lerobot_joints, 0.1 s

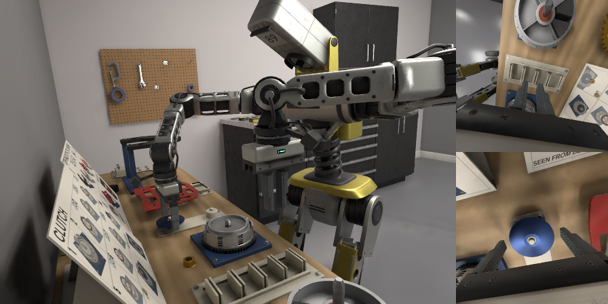R joints 94 43 -117 90 -87 65 -119, 477 -236 32, 0 0 -100, -25 -97 0, 110. L joints 104 41 -100 96 100 -88 -50, 468 181 190, 0 0 -100, 97 -25 0, 18. Torso joints 426. Base. Camera 881 531 416, -64 -74 -22, -75 66 -7
{"right_j1.pos": 93.8, "right_j2.pos": 42.9, "right_j3.pos": -117.3, "right_j4.pos": 90.2, "right_j5.pos": -87.0, "right_j6.pos": 65.0, "right_j7.pos": -119.4, "right_grip.pos": 100, "left_j1.pos": 103.8, "left_j2.pos": 40.7, "left_j3.pos": -100.3, "left_j4.pos": 95.8, "left_j5.pos": 100.2, "left_j6.pos": -87.8, "left_j7.pos": -50.4, "left_grip.pos": 16, "t1.pos": 426.0, "forward.pos": 0.0, "left.pos": 0.0, "turn_left.pos": 0.0}

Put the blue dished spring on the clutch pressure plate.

{"right_j1.pos": 93.8, "right_j2.pos": 42.9, "right_j3.pos": -117.3, "right_j4.pos": 90.2, "right_j5.pos": -87.0, "right_j6.pos": 65.0, "right_j7.pos": -119.3, "right_grip.pos": 67, "left_j1.pos": 103.8, "left_j2.pos": 40.7, "left_j3.pos": -100.3, "left_j4.pos": 95.8, "left_j5.pos": 100.2, "left_j6.pos": -87.8, "left_j7.pos": -50.4, "left_grip.pos": 16, "t1.pos": 426.0, "forward.pos": 0.1, "left.pos": -0.1, "turn_left.pos": 0.0}
